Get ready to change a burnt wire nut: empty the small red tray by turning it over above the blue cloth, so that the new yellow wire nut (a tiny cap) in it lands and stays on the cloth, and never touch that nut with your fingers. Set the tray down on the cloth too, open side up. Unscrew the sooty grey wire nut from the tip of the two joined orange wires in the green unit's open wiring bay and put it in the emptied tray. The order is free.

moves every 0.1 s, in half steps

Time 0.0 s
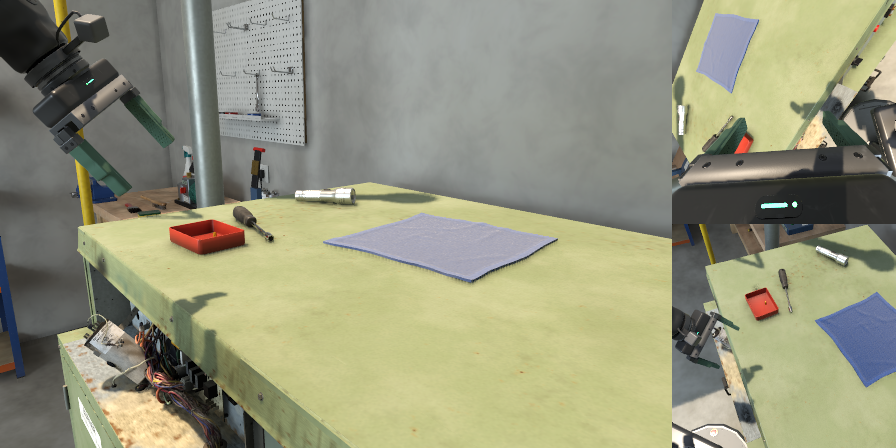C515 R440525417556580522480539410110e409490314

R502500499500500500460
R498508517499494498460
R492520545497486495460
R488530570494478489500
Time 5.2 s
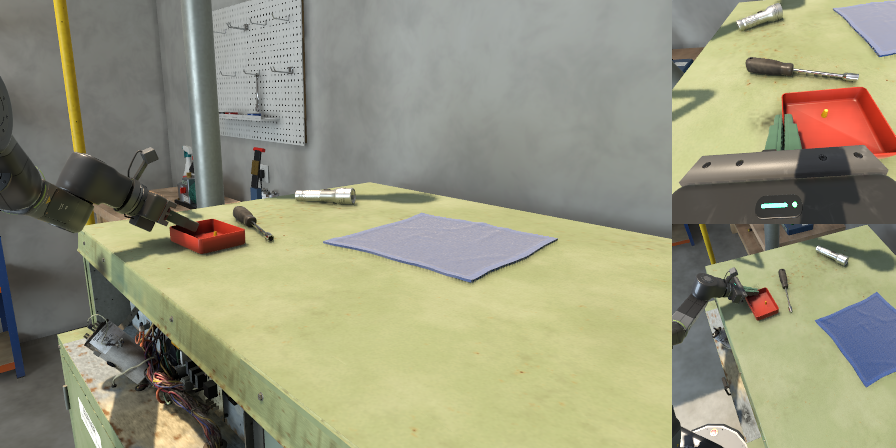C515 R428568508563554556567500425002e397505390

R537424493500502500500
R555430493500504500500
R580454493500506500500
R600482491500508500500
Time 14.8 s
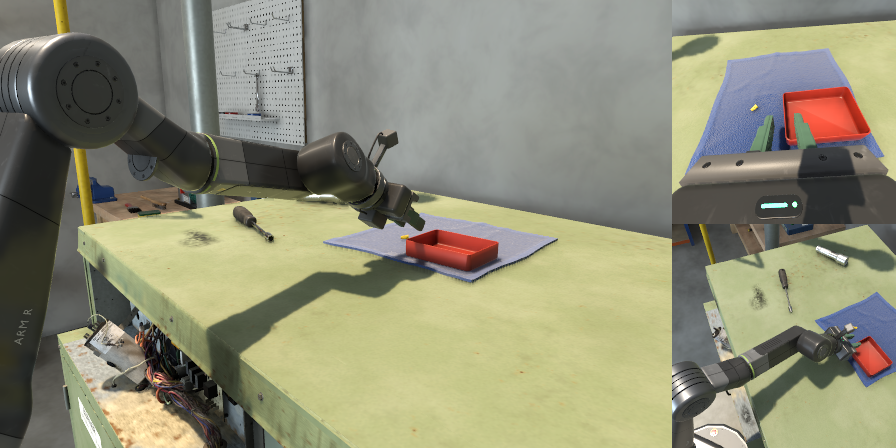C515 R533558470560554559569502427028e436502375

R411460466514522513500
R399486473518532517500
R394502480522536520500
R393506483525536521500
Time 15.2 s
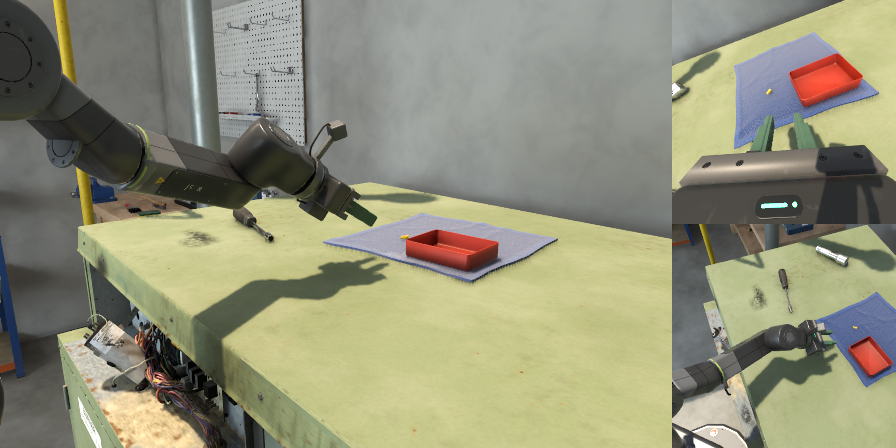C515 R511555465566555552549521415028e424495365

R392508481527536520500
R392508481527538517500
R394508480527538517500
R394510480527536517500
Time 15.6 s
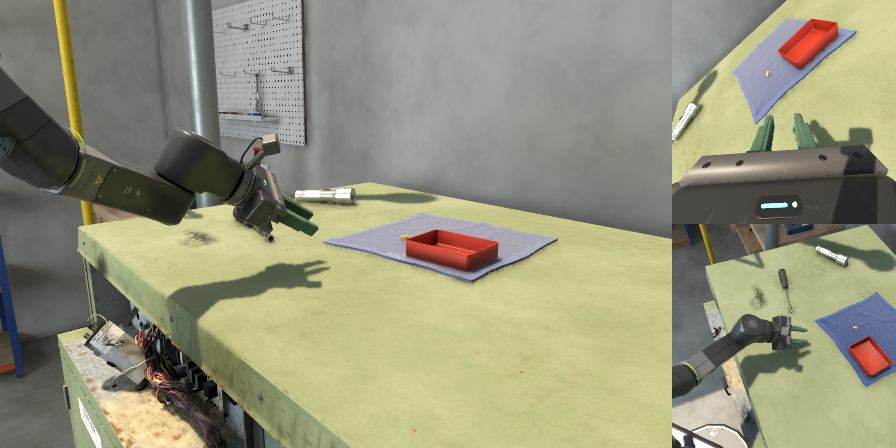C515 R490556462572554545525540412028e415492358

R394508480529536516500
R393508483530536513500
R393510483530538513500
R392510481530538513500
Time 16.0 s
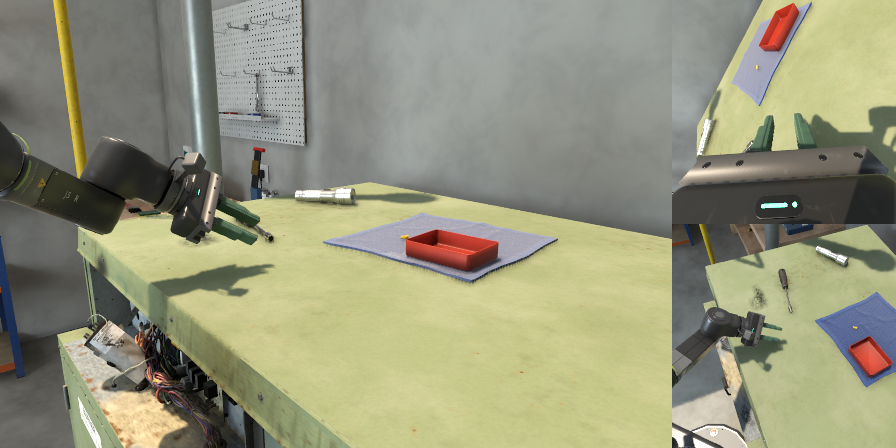C515 R464558457578552535494562422028e408491355

R394510480530536513500
R394510480531536511500
R394510480531536511500
R392510481533536510500
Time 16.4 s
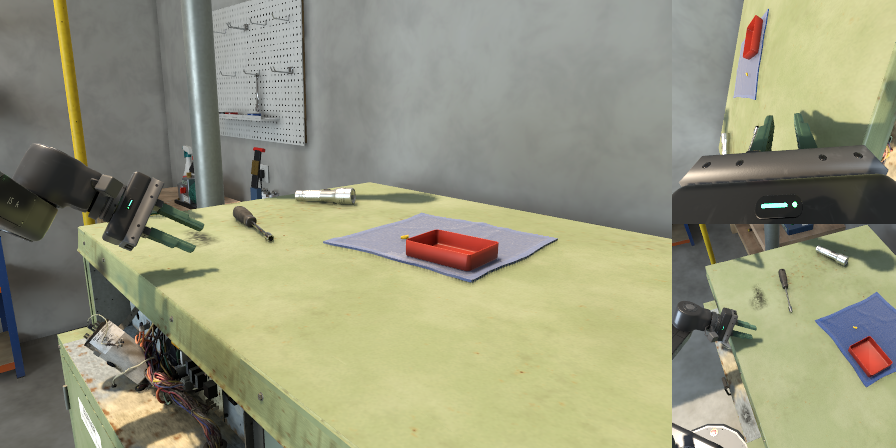C515 R441560453582550526471577444028e402491356

R392508481532536508500
R392512481533536507500
R395520482536538508500
R399532486540542506500
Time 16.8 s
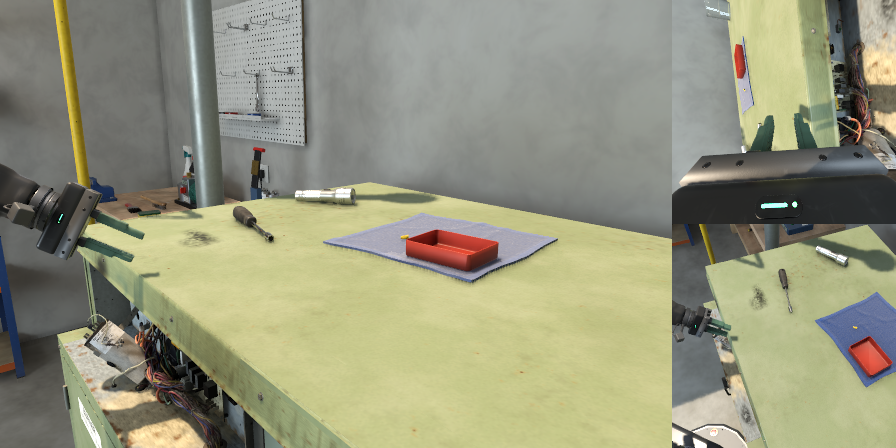C515 R418563450586548517456587476028e394493362

R414556492546544505500
R429580500549546503500
R451596506551544502500
R467600511550540500500
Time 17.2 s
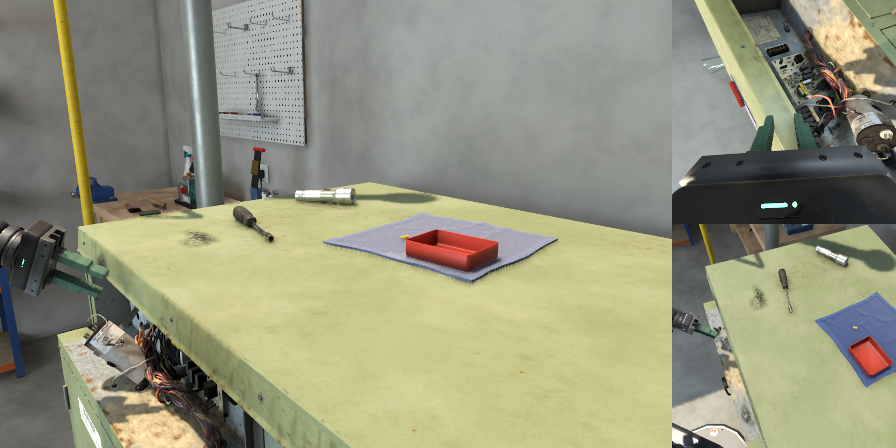C515 R404581451589545506455586523028e381501376

R480586509543534500500
R486566508532526501500
R492536502519514501500
R499512498
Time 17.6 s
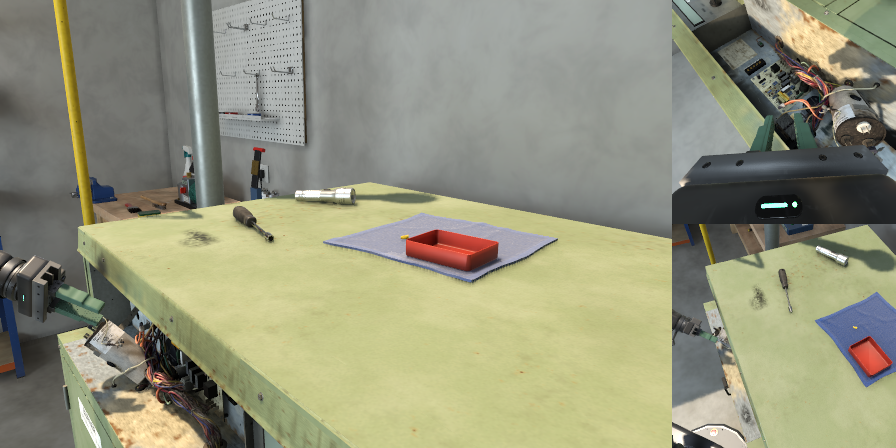C515 R401593452590544500461580547028e374509387

hold
hold
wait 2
R504498498
R505500497
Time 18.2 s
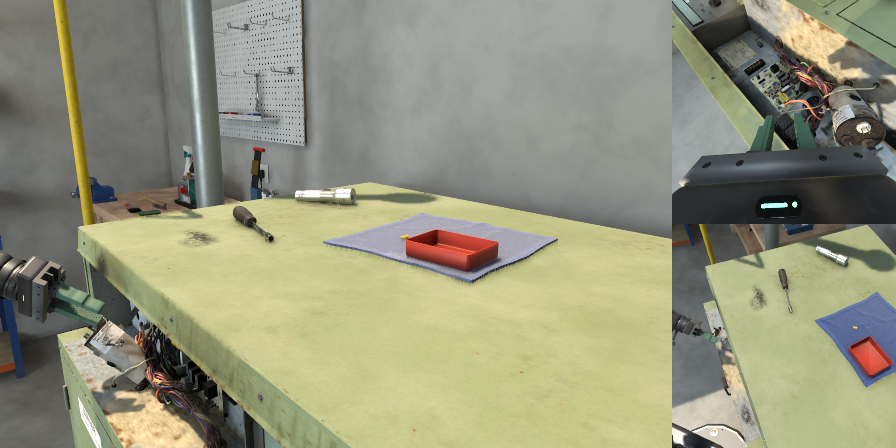C515 R401593452590544500461580546028e374508387

hold
hold
R502498499
hold
R505500497512506501500
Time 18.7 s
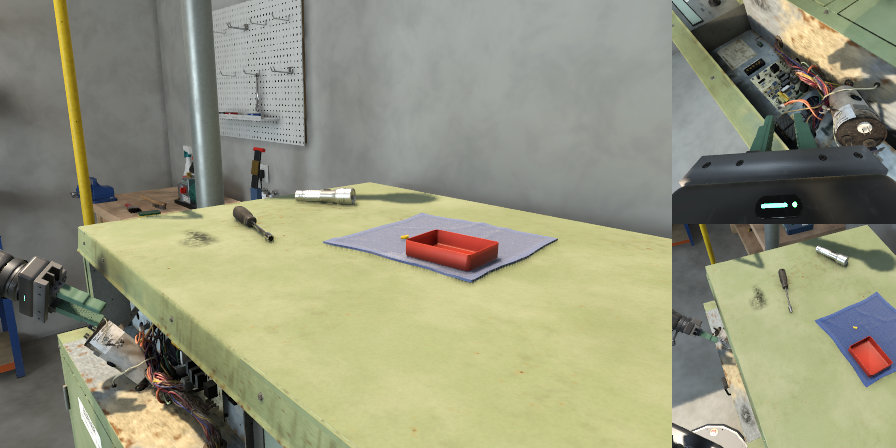C515 R401593452590544500461580546028e374509387

R512504498534516500500
R520506498556528499500
R524510498572536499500
R527510499582540501500
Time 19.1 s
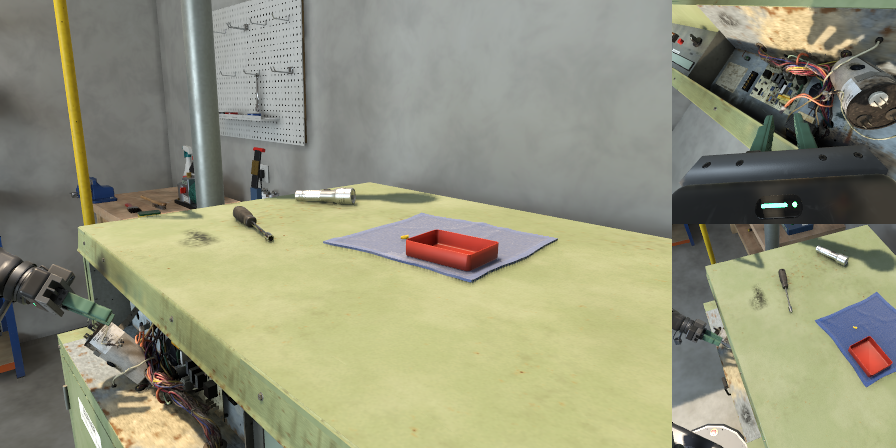C515 R405595452590544500476549584028e376509388

R529510498585540502500
R529510498584540500500
R528510496583540498500
R522510499572536499500
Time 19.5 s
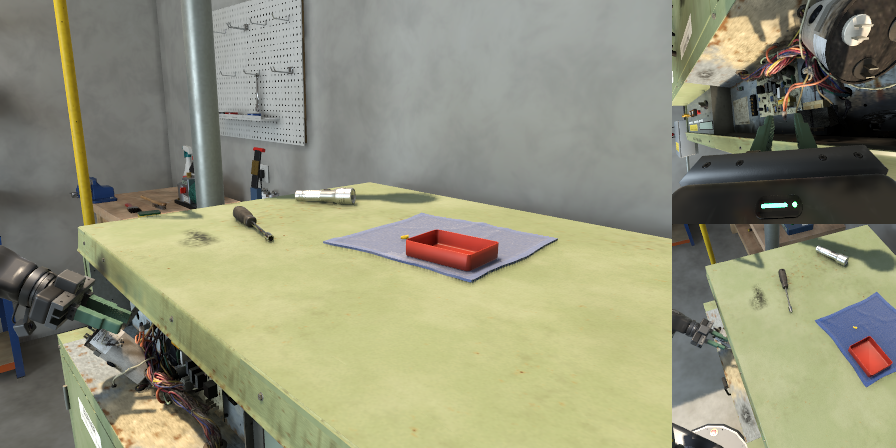C515 R411597453590543500505490599028e378509389

R520508498557528501500
R512504498537518501500
R505500497518508499500
hold
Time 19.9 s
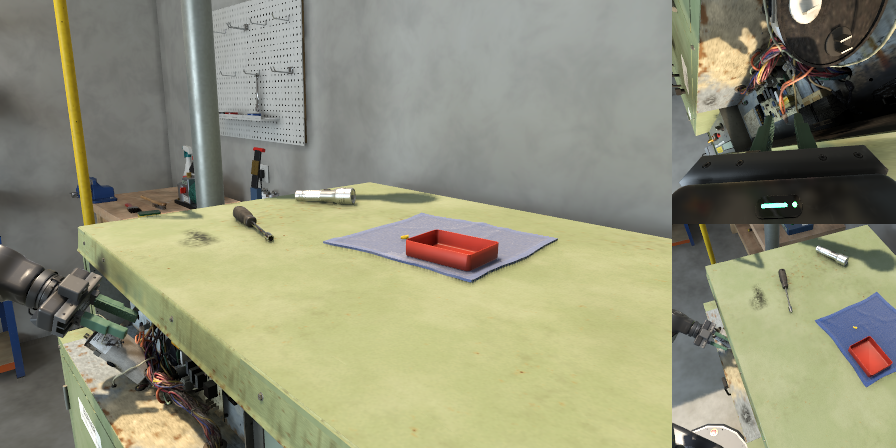C515 R413598453590544500516468593028e379509390

hold
R512504498
R523508497
R526510497
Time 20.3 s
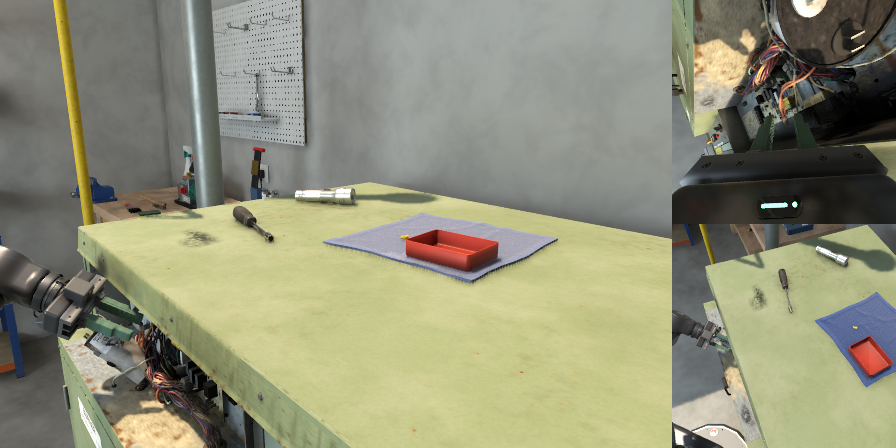C515 R416599453590543500515468593028e380509391

R521508498
R514506497
hold
hold
hold
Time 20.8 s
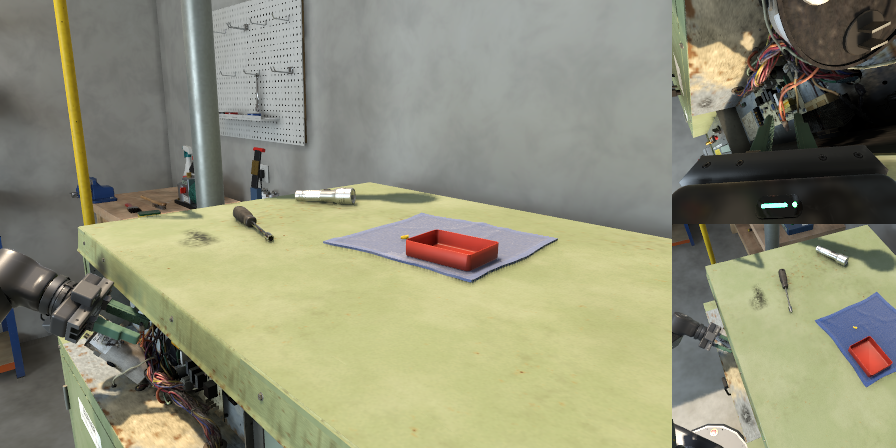C515 R418600453590543500515468593028e381509392

R501498497501500502472
hold
hold
hold
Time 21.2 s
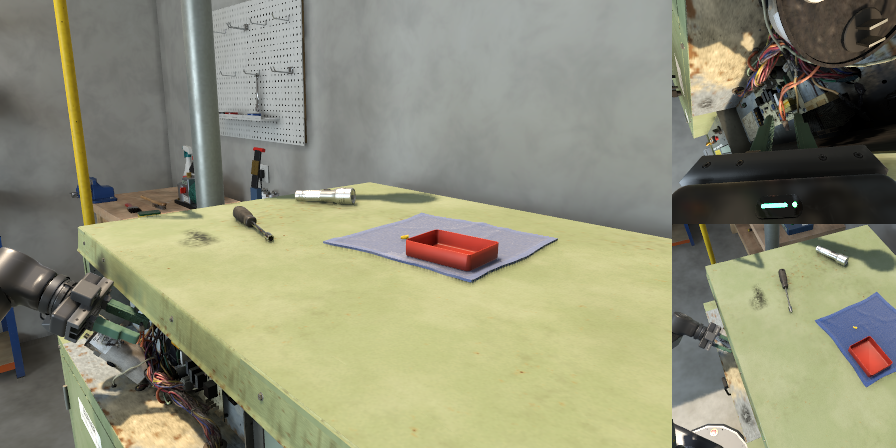C515 R418600453590544500516468593021e381509391

hold
hold
hold
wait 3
R485506492477478503500
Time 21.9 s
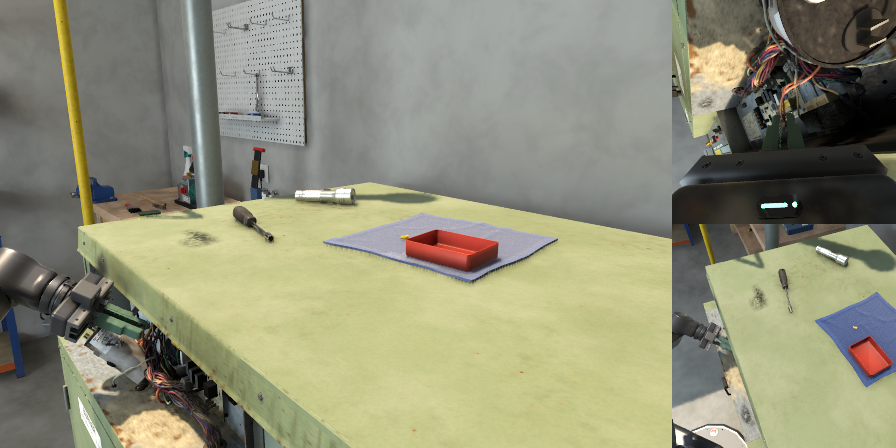C515 R417601452590544501514470594008e381509391

R467512486452456508500
R461516482433442507500
R466518484420434503500
R473520487414432497500
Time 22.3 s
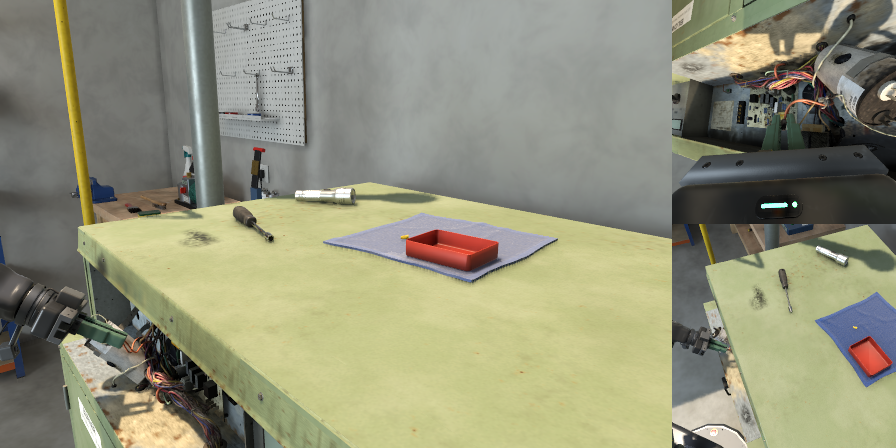C515 R409604450585551516470521593008e379506385

R479518486414432492500
R484514488415430487500
R490510490416428484500
R494504494417430481500
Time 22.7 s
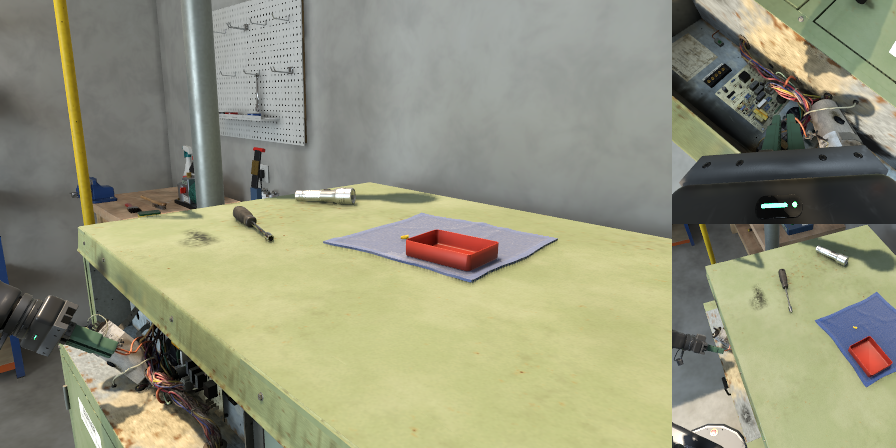C515 R406607449579555526439570537008e379504381

R500500496420430478500
R503500496420428475500
R501500497421426472500
R501498497424426468500
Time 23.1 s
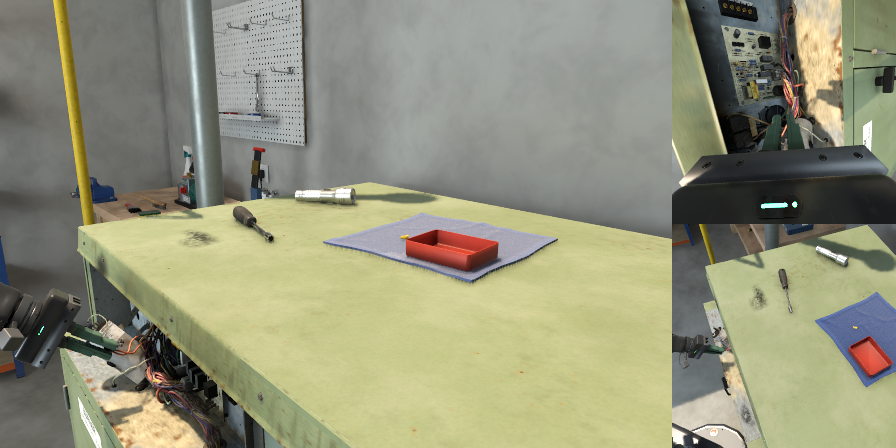C515 R406607448574558535456580459007e382501378

R501498497425426466500
R501498497426428465500
R503500496427428462500
R503500496428426459500
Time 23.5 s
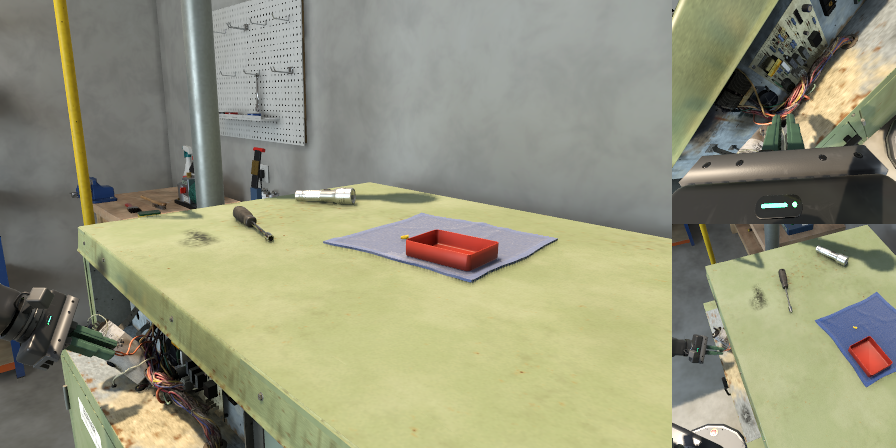C515 R406607449569559542512548413007e384499375

R503498496429426457500
R500498496430426454500
R500500496431428453500
R501498497433428452500
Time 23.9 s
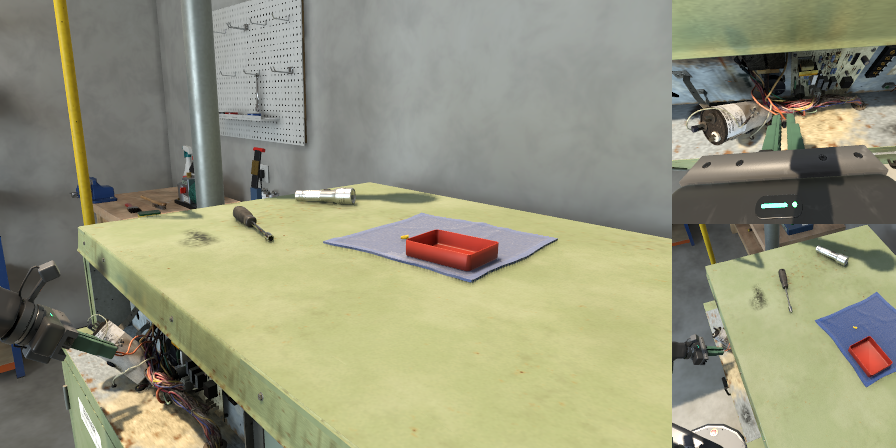C515 R406607449565559548561497421007e386498373

R503498496434428449500
R503498496435428447500
R501498497437428446500
R501498497438428445500
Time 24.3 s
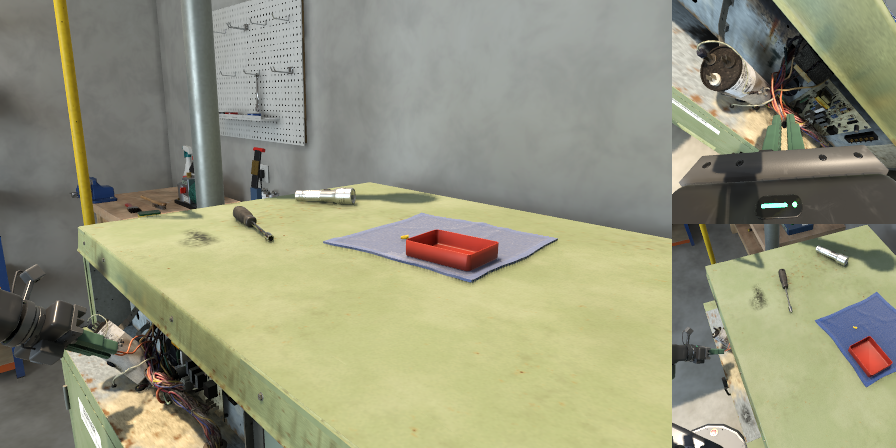C515 R406607449561559553577441477007e388497371

R503500496439428442500
R503500496440428439500
R501498497442430438500
R501498497443430437500
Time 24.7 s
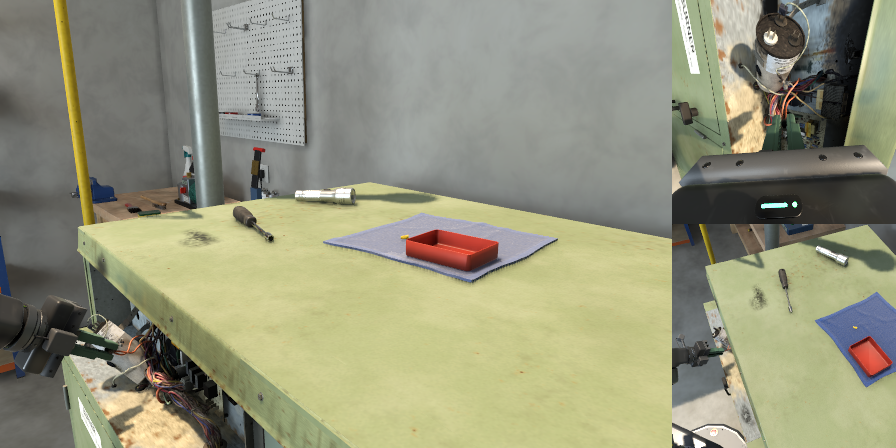C515 R405607449556557560530419550007e390496370

R501498497443432437500
R502498499451440443500
R502498499460450451500
R501498497478470471500
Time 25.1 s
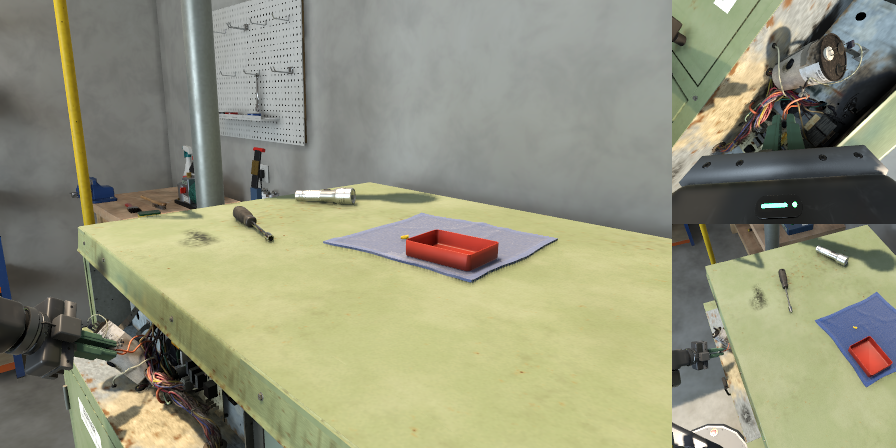C515 R406607449554556563478437575007e392496370

R501498497493488490500
hold
hold
R502500499500500500521
hold
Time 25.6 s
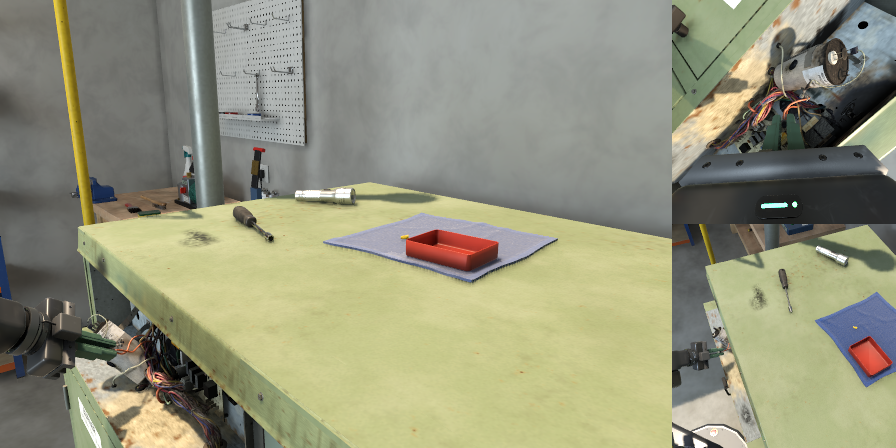C515 R406607448553556563471441576007e392496370

hold
R501498497
hold
hold
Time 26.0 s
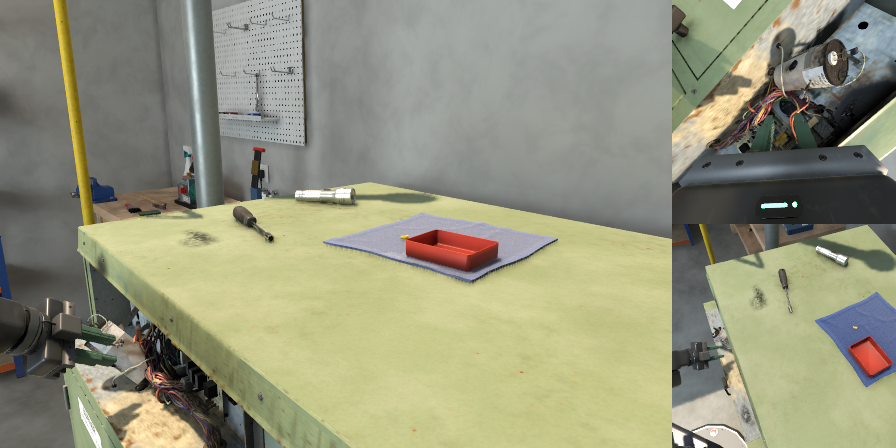C515 R405607449553556563471441576028e392496370

hold
hold
R503498496505504504500
R504496498517520518500
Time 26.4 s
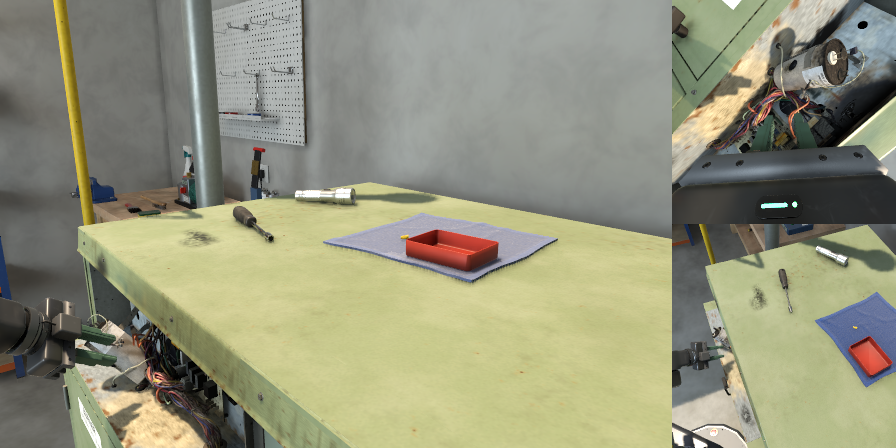C515 R406607448553556564473440575028e392496370

R504494498531538536500
R501492497544554551500
R503488496553566560500
R504488498558570562500
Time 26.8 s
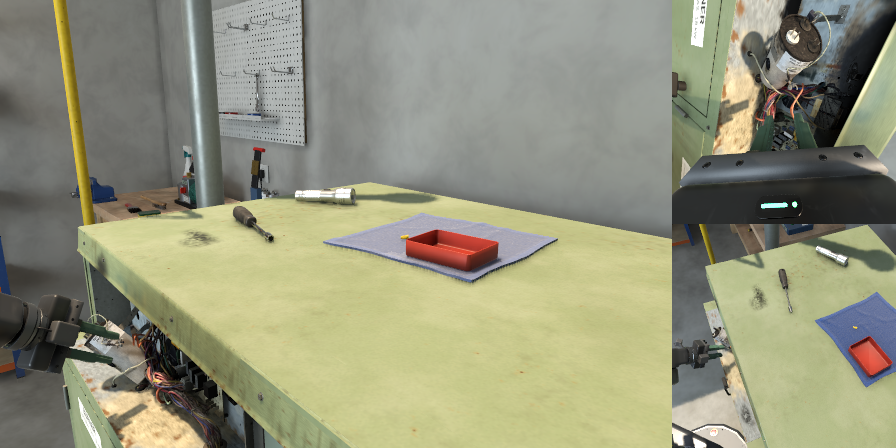C515 R406606448557557560524419554028e391496369

R504490498560572561500
R502490499561572558500
R503488496563572557500
R503488496564570556500
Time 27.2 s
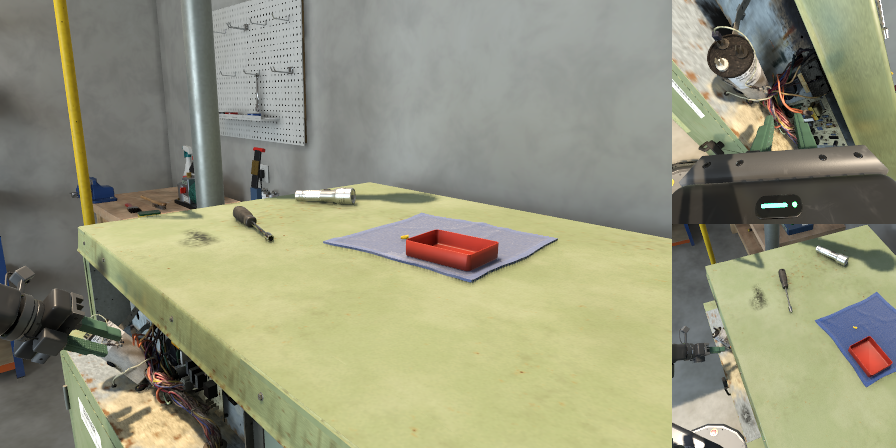C515 R406604449562557553572431491028e389496369

R503488496565570553500
R503488496566572551500
R504488498568572550500
R504488498570572549500
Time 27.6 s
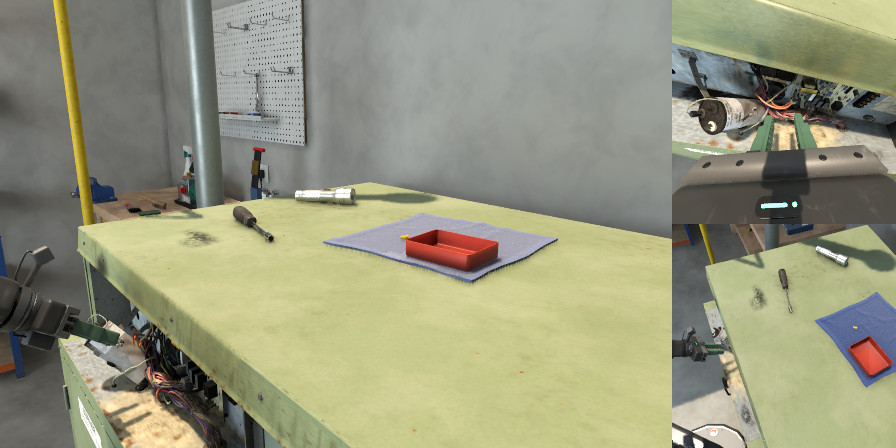C515 R406602448566557548571473435028e388496369

R503488496571572548500
R503490496572572545500
R503488496571572543500
R503488496573572542500
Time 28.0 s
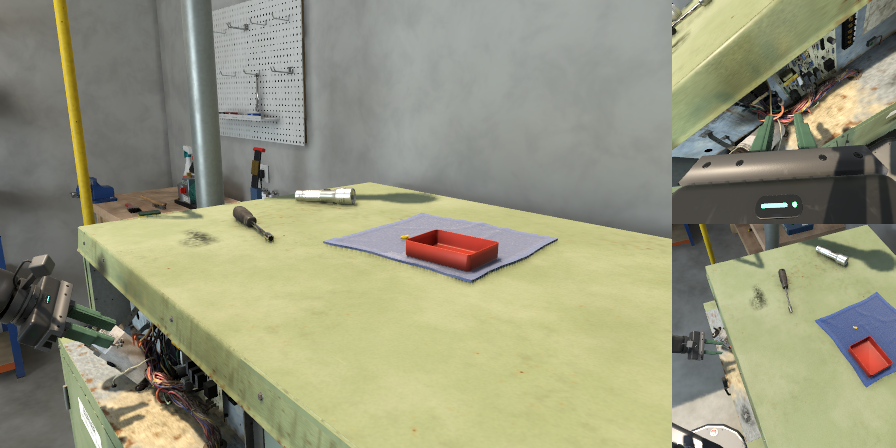C515 R406600448570558542525535410028e387497369

R504488498575572541500
R504490498576572539500
R503490496576572536500
R503488496577572533500
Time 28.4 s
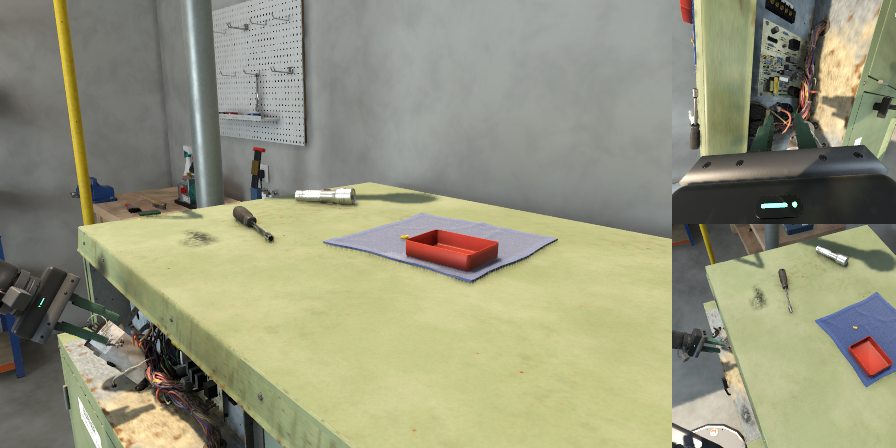C515 R407597448574558534460579454028e386497370

R503488496573568531500
R503490496563556525500
R503494496548542517500
R503496496525524509500
